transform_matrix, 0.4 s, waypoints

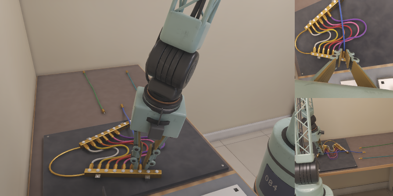R 579 -113 41, 12 -21 -97, -92 34 -19, 16. Base. Camera 751 384 547, -31 -82 -48, -94 34 2
matrix: -0.375 -0.919 0.121 0.579 -0.914 0.345 -0.213 -0.113 0.154 -0.190 -0.970 0.041; gripper: 0.016
base: 0.000 0.000 0.000

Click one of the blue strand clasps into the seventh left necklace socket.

matrix: -0.375 -0.919 0.123 0.579 -0.914 0.345 -0.212 -0.111 0.152 -0.192 -0.970 0.052
